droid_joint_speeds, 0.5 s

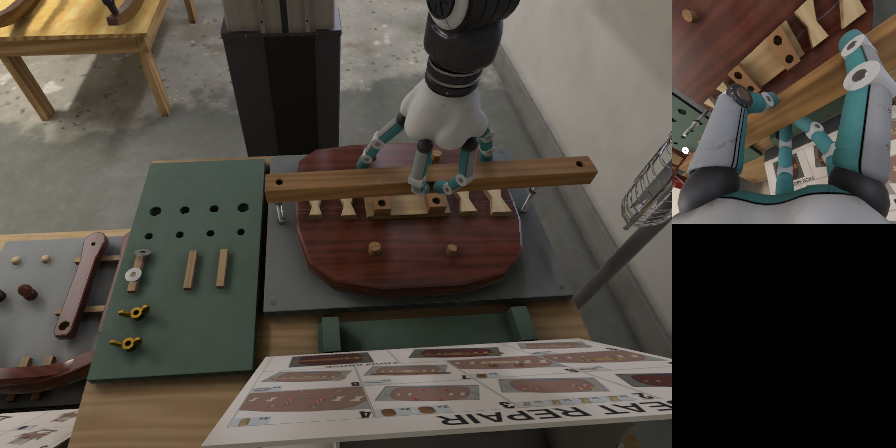R joints -24 43 101 2 36 23, 550 229 1012, -1 2 -100, 100 0 -1, 30, tips 0 -24 146, 89 -29 145, 11 19 145, -11 19 145, -90 -29 145. Torso joints 867. Base. Camera 958 70 1435, -61 4 -79, 6 100 1

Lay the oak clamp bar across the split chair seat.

[-0.05, -0.02, 0.24, 0.00, -0.21, 0.04, 0.91, 0.000, 0.000, 0.000, 0.000, 0.000, 0.000, 0.002, -0.001, 0.002, -0.002, -0.001, 0.001, 0.000, 0.000, 0.000, 0.000, 0.000, 0.000, 0.000]
